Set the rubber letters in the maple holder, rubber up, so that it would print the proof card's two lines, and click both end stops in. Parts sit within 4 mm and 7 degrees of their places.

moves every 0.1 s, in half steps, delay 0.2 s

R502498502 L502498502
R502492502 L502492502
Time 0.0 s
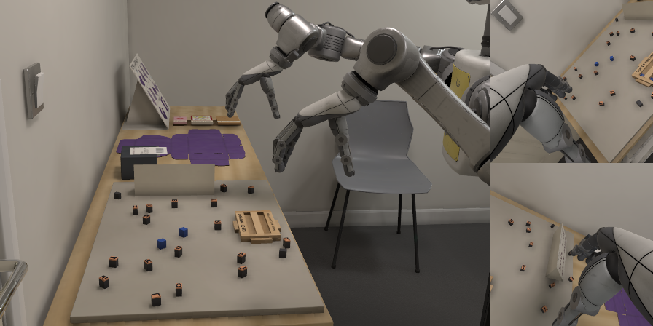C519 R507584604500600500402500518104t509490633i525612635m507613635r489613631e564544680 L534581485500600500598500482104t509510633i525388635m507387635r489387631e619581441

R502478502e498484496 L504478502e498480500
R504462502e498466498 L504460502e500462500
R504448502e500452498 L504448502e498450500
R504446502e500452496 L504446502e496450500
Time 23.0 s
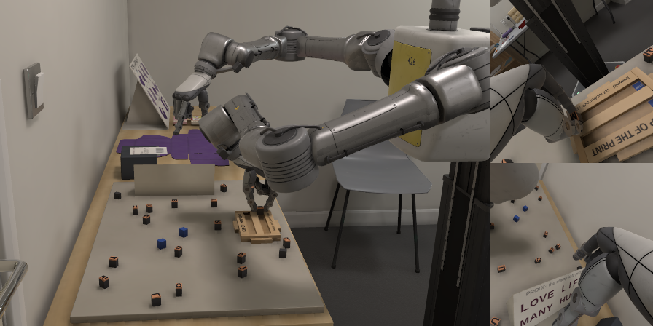C519 R466597615500600500432500427072t509490633i516607636m506547580r489543571e538548702 L512637570500600500401500486003t516463634i517435635m507453574r489455566e523580493

hold
Lt500497499i500503500
Lt500499500i500501500
Lt500501500i500500499
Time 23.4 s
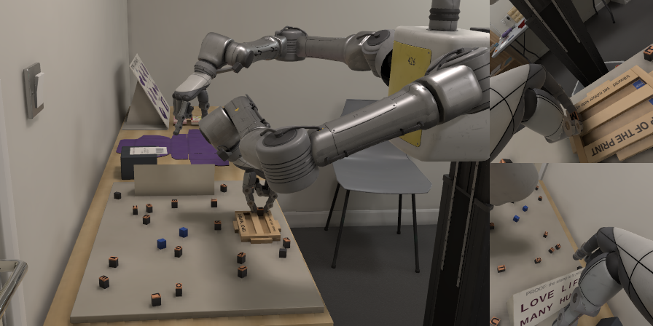C519 R466597615500600500432500427072t509490633i516607636m506547580r489543571e538548702 L512637571500600500401500486003t516463634i517434635m507453574r489455566e523580493

Li500499500
Lt500501500i500499500
Lt500501500i500499500
Lt500502500i500498500
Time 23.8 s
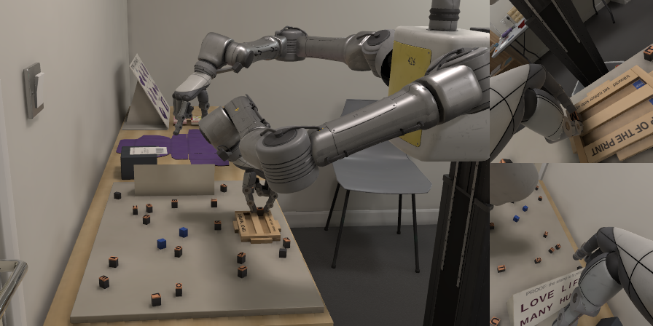C519 R466597615500600500432500427072t509490633i516607636m506547580r489543571e538548702 L512637571500600500401500486005t516464635i517433635m507453574r489455566e523580493

Lt500502500
Li500499500
L502484499i500501500
L501472496500498500500
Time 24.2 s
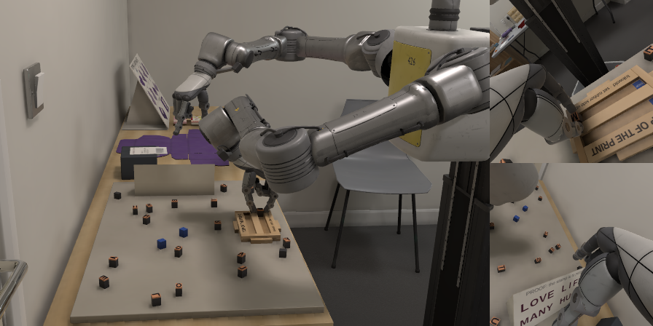C519 R466597615500600500432500427072t509490633i516607636m506547580r489543571e538548702 L512637571500600500401500486008t516466634i517432635m507453574r489455566e523580493

L491466487500488500500t500501500m500500502r500501502
L475472475500474500500i499500500m500501503r500501504
L453482457502450500500i499499500m500501504r500501504
L433494438502430500500m500500502r500500503
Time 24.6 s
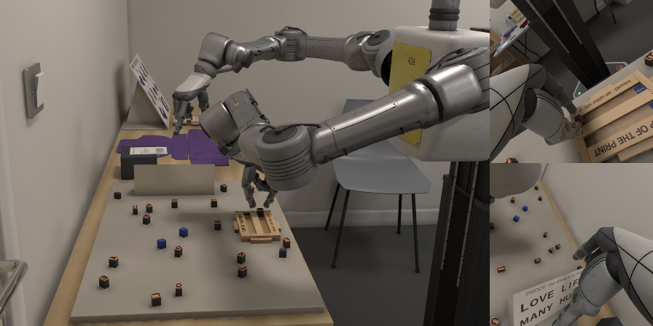C519 R466597615500600500432500427072t509490633i516607636m506547580r489543571e538548702 L511632569500600500402500481008t516467634i517432635m507453575r489456567e522578489

L419498426500416500500m500500502
L414498423500410500500m499499502e533498416
L412498423500408500500e534496420
L413500421501408502500
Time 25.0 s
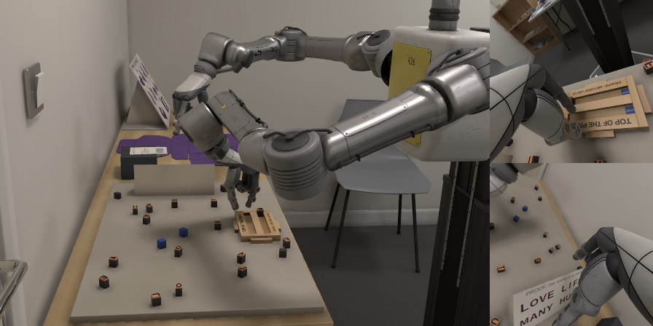C519 R466597615500600500432500427072t509490633i516607636m506547580r489543571e538548702 L497631557500600500424500435009t516467634i516431636m507454578r489456571e528578473

L413500421501408502500m500500501
L413498421500408502500
L412498423500408502500
L412500423500408502500
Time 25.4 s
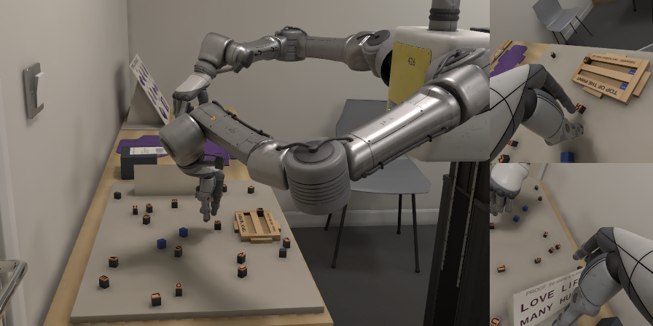C519 R466597615500600500432500427072t509490633i516607636m506547580r489543571e538548703 L478631541501600500479500402009t516467634i516431636m507453580r489456571e536578459

L414500423500408502500
L414498425499408504500
L414498425499408504500
L414500425499408504500
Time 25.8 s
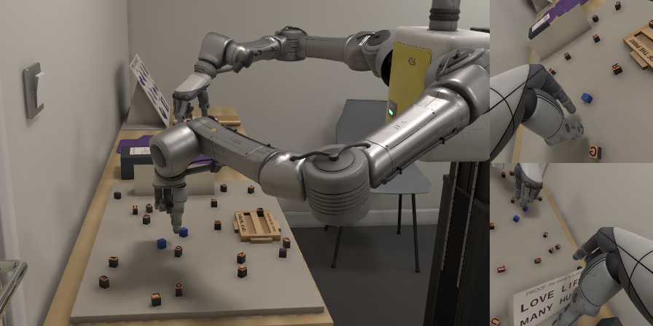C519 R466597615500600500432500427072t509490633i516607636m506547580r489543571e538548702 L458631523501600500550499413009t516467634i516431636m507453580r489456571e541578452

L415502427499410504500
L422508433499416504500
L440512450497436503500
L463514468498458501500
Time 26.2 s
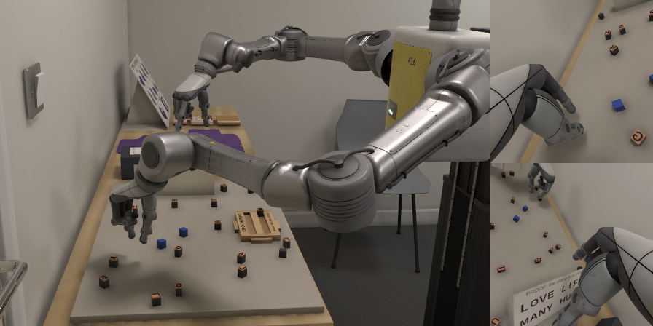C519 R466597615500600500432500427072t509490633i516607636m506547580r489543571e538548702 L442631510501600501588499453009t516467634i516431636m507453580r489456571e541582455

L483508485498480501500
hold
hold
L504500501500500502500
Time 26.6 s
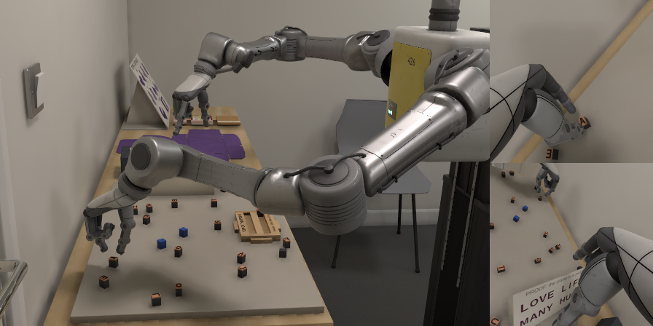C519 R466597615500600500432500427072t509490633i516607636m506547580r489543571e538548702 L435633503501600500597499478009t516467634i516431636m507453580r489456571e539584458

hold
hold
L501504504t500502500i500499500
L502514507500498500500i500498500
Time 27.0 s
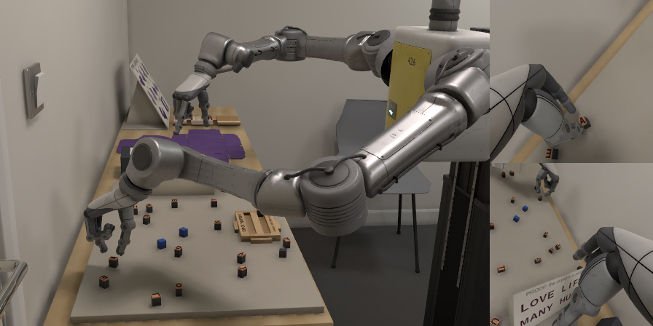C519 R466597615500600500432500427072t509490633i516607636m506547580r489543571e538548702 L435634503500600500597500478009t516467634i516431636m507453580r489456571e540585458

L503524505
L502526500
L502518499e496502507
hold
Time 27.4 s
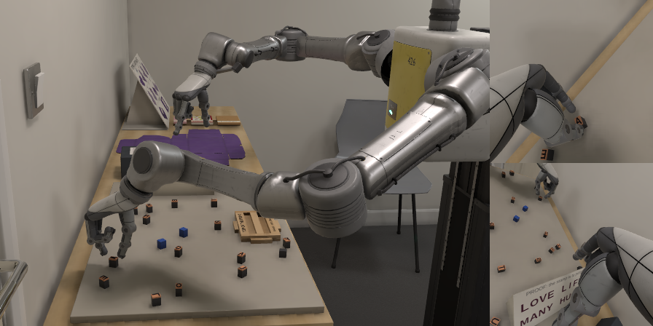C519 R466597615500600500432500427072t509490633i516607636m506547580r489543571e538548702 L435638505500600500598500479012t515469634i517430635m507453580r489456571e540587460

L502498499
hold
Rt501504501i500501500 Lt501497500i500502500
Rt501507501i500498500 Lt501494500i500505500
Rt502509501i500494500 Li500505500
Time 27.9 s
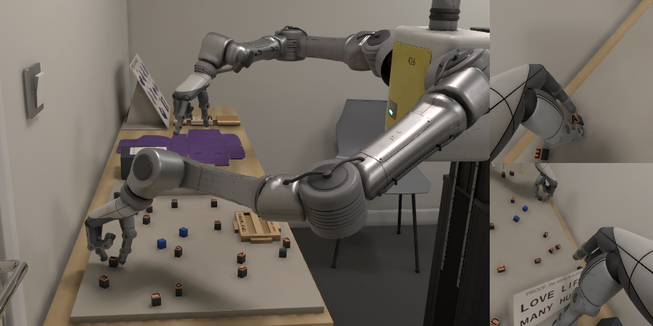C519 R466597615500600500432500427070t509491633i516607636m506547580r489543571e538548702 L435639504500600500598500479011t515468634i517430636m507453580r489456571e540587460

Rt502510500i500492500 Lt501495500i500505500
R502498499t502510500i500491500 Lt500498500
Rt502509500i500490500 Lt500496498i500505498m500500499r500500499
Rt502509500i500491500 Lt500496498i501505498m500500497r500500497
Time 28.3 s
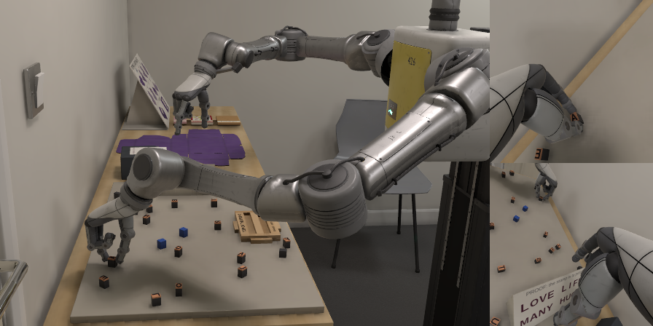C519 R466597615500600500432500427055t511502634i517600636m506547580r489543571e538548702 L435639504500600500598500479004t516464635i517434636m507453580r489456571e540587460

Rt502510500i500491500 Lt501493498i501506498m500500496
Rt502509500i500491500 Lt501493499i501505499r500500497
Rt502509500i500490499 Lt501494499m500500497r500499498
Rt501508500i499489499 Lm500500497r500499498
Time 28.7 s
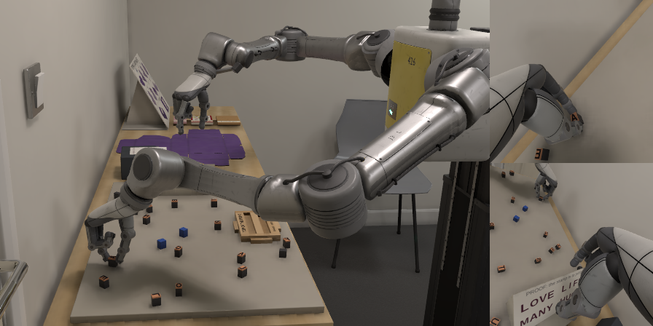C519 R466597615500600500432500427035t513516634i517586636m506547580r489543571e538548702 L435639504500600500598500479003t516463634i517435635m507453577r489456568e540587460

Rt501507500i499489500
Rt501508500i500490500
Rt501509500i500495500
Rt500503500i500496500
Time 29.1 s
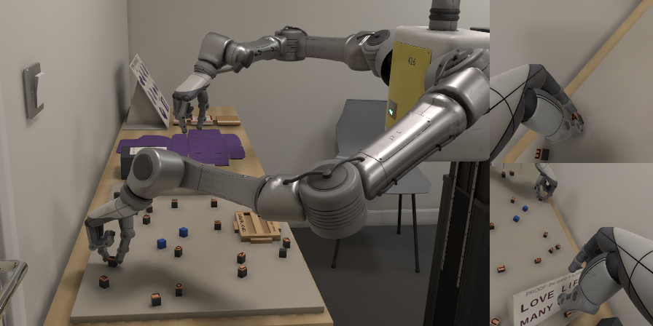C519 R466597615500600500432500427020t514524634i516574636m507547580r489543571e538548702 L435639504500600500598500479003t516463634i517435636m507453574r489455566e540587460

Rt501504500
Rt500503499i500496499
Rt501505499i501495499m500500497r500501497
R501498496t500501500i500501500m500500501r500501500 L502496500
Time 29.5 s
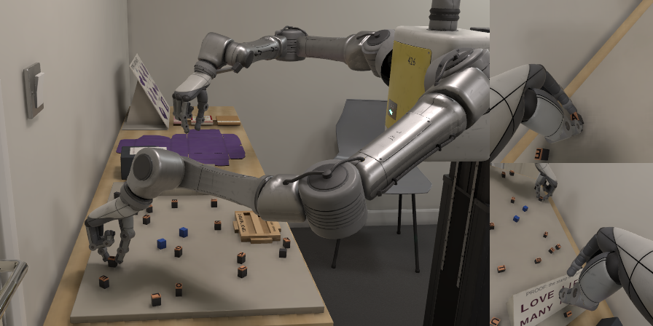C519 R466597615500600500432500427010t515532634i516568635m507547580r489543571e538548702 L435639504500600500598500479003t516463634i517435636m507453574r489455566e540587460

R496498483502496500500m500500501r500500501 L504482501
R488500464502494500500 L507466504
R473508434500488500500 L521452514500498500500
R460524405500484502500 L542450529500494500500
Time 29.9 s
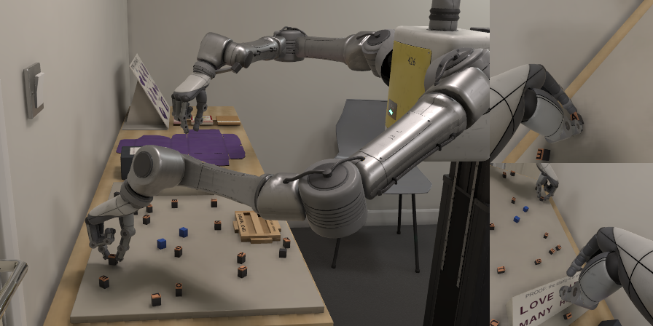C519 R464598610500600500434501425009t516533634i517569635m507547580r489543571e535549700 L436635505500600500598500479003t516463634i517435636m507453574r489455566e540585459

R452550387500482502500 L568464550500492500500
R451576383500482502500 L589484565500490500500
R449592380500480502500 L601496577500488498500
R451600383500480502500 L602498579500488498500e514534510
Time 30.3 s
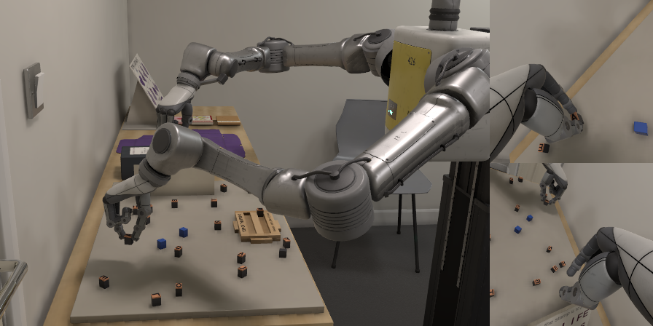C519 R455607590501600500443501418009t516533634i517569635m507547580r489543571e520560683 L447629514499600500599501484003t516463634i517435636m507453574r489455566e543588456

R452602385500480502500 L602500579500488498500
R457594392499482504500 L602502579500488498500
R467570418499486504500 L602500579500488498500
R480546448499492504500 L603500581499488498500
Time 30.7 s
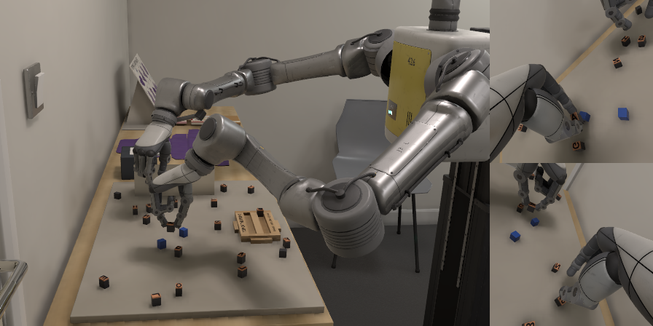C519 R445627567501600500455501410009t516533634i517569635m507547580r489543571e510571658 L467628530499600500600501493003t516463634i517435636m507453574r489455566e547596458

R491520477 L605500582499488498500e497538553
L603500583499488498500e496538559
L603500581499490498500e496540567
R501500502 L602500581499490498500e497542578
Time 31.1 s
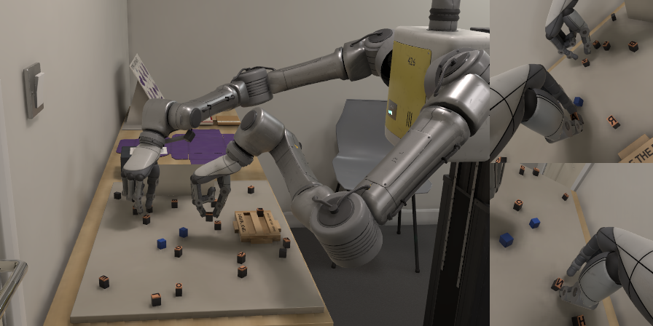C519 R442634560500600500459500409009t516533634i517569635m507547580r489543571e508574649 L488628546499600500600501501003t516463634i517435636m507453574r489455566e547604468

L599502576500488498500e500542582
L593500573500488498500e497532580
L574504558499492498500e469490548
L548506539498496500500e449450516
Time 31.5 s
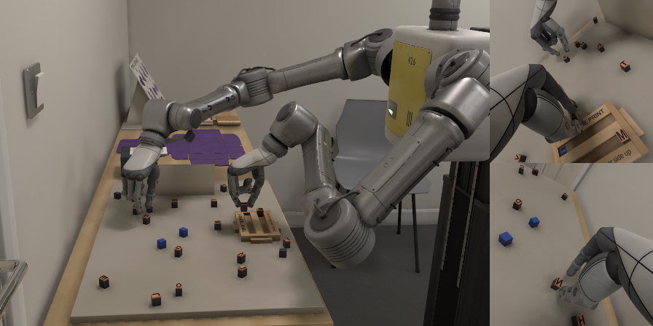C519 R441634560500600500459500409009t516533634i517569635m507547580r489543571e508575649 L509629563500600501599500510003t516463634i517435636m507453574r489455566e547612483

L523510516e461456499
L509512504500498498500e484482496
hold
hold
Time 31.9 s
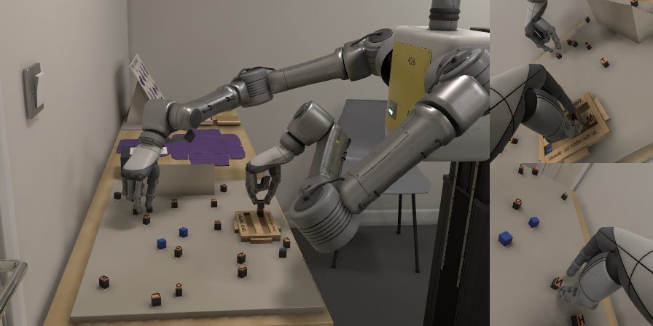C519 R441634560500600500459500409009t516533634i517569635m507547580r489543571e508575649 L513631567500600500599500512003t516463634i517435636m507453574r489455566e540606485

hold
hold
R508506494t500498500i500502500 L504510501
R511514488500502500500 L504518501500498500500
R511524490 L503518503
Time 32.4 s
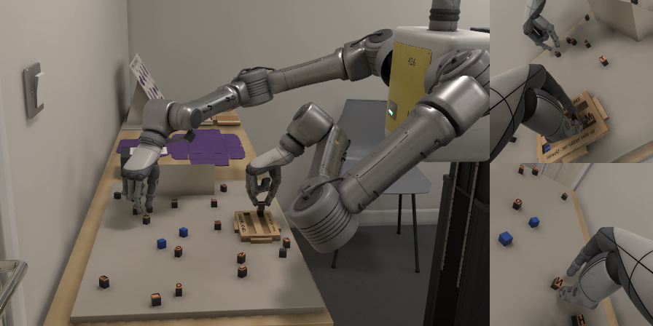C519 R442634560500600500459500409010t516532634i517569635m507547580r489543571e509575649 L513632567500600500599500512003t516463634i517435636m507453574r489455566e540606485

R505526495500502500500 L501512502
R502518499 L501512502
L502512500
L502510500
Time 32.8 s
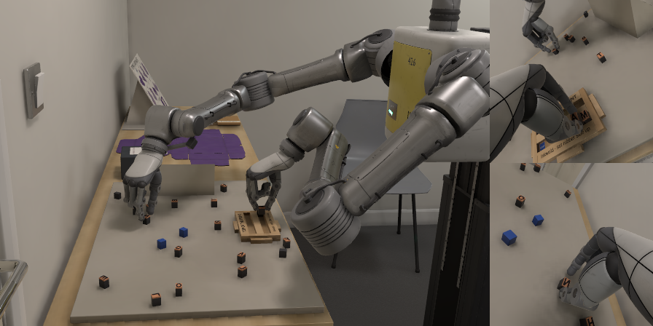C519 R443639559500600500457500410012t515531634i517570635m507547580r489543571e509578648 L513635567500600500599500513003t516463634i517435636m507453574r489455566e541608486

L501508502
hold
L502502500
hold
